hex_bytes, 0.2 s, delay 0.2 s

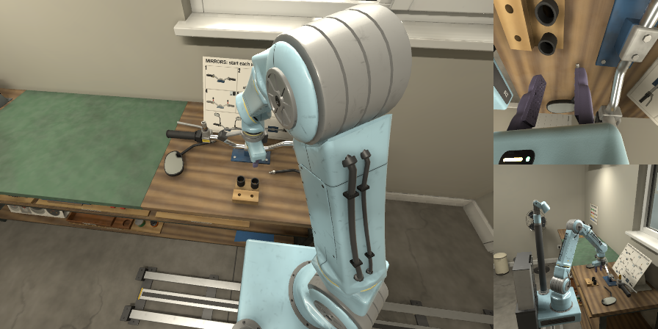R 18 512 412, -1 100 0, -22 -1 97, 39. Base. Camera 647, 0 81 58, 100 0 0

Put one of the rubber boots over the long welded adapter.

8C37FF8EA7F2811675762800800800
